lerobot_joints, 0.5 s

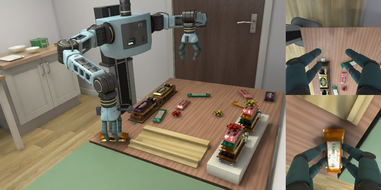R joints 86 66 -101 68 -86 76 -128, 505 -496 23, 0 0 -100, 64 -77 0, 31, tips 19 -22 131, 19 25 131, -19 25 131, -19 -23 131. L joints 85 46 -74 118 -87 102 86, 403 140 170, 0 0 -100, 97 24 0, 53, tips 18 34 131, 19 -35 131, -19 -35 131, -19 34 131. Torso joints 643. Base. Camera 1193 -928 544, -69 60 -41, 68 72 -8
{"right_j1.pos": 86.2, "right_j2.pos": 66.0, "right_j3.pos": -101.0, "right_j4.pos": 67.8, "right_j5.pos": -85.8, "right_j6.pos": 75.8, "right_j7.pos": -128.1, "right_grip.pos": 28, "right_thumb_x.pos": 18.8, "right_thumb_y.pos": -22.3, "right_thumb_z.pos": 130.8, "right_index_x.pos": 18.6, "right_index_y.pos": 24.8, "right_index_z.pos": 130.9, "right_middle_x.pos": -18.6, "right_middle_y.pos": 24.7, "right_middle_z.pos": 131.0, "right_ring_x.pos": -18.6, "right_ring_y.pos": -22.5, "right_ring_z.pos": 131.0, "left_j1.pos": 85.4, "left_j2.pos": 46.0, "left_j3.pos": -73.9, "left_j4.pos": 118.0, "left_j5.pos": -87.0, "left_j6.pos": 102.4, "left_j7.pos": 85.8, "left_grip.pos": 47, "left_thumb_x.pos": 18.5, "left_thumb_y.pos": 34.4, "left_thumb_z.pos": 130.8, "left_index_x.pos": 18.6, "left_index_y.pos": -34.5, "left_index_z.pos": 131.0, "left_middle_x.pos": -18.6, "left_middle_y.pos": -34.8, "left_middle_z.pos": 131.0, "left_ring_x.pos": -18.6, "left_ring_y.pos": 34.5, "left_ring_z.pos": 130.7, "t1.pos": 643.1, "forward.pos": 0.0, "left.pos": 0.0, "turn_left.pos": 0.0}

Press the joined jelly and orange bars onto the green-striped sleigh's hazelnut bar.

{"right_j1.pos": 87.4, "right_j2.pos": 66.6, "right_j3.pos": -100.6, "right_j4.pos": 68.7, "right_j5.pos": -86.1, "right_j6.pos": 77.3, "right_j7.pos": -127.7, "right_grip.pos": 14, "right_thumb_x.pos": 18.8, "right_thumb_y.pos": -14.0, "right_thumb_z.pos": 128.3, "right_index_x.pos": 18.6, "right_index_y.pos": 10.9, "right_index_z.pos": 126.9, "right_middle_x.pos": -18.6, "right_middle_y.pos": 10.8, "right_middle_z.pos": 127.0, "right_ring_x.pos": -18.6, "right_ring_y.pos": -9.3, "right_ring_z.pos": 126.4, "left_j1.pos": 85.4, "left_j2.pos": 46.1, "left_j3.pos": -73.9, "left_j4.pos": 118.0, "left_j5.pos": -87.0, "left_j6.pos": 102.4, "left_j7.pos": 85.9, "left_grip.pos": 48, "left_thumb_x.pos": 18.5, "left_thumb_y.pos": 34.2, "left_thumb_z.pos": 130.8, "left_index_x.pos": 18.6, "left_index_y.pos": -34.7, "left_index_z.pos": 131.1, "left_middle_x.pos": -18.6, "left_middle_y.pos": -35.5, "left_middle_z.pos": 131.0, "left_ring_x.pos": -18.6, "left_ring_y.pos": 35.1, "left_ring_z.pos": 130.7, "t1.pos": 643.2, "forward.pos": 0.0, "left.pos": -0.1, "turn_left.pos": 0.0}
